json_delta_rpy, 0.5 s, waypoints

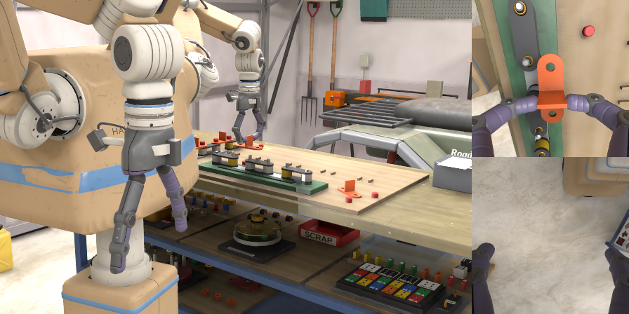R 309 -355 188, 0 0 -100, 0 100 0, 126, tips 0 -74 146, 0 74 147. L 43 584 106, 1 1 -100, 29 96 1, 25, tips 0 23 130, 0 -19 130. Base. Camera 692 -953 469, -40 89 -24, 91 41 1

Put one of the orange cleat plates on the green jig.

{"right": {"position": {"x": 0.0, "y": 0.7, "z": 0.1}}, "left": {"position": {"x": -10.6, "y": -29.2, "z": -5.0}, "rotation": {"roll": -0.7, "pitch": 0.0, "yaw": 2.0}, "grip": 0.08, "thumb": {"thumb_x": 0.0, "thumb_y": -4.8, "thumb_z": -2.2}, "index": {"index_x": 0.0, "index_y": 7.9, "index_z": -3.2}}}
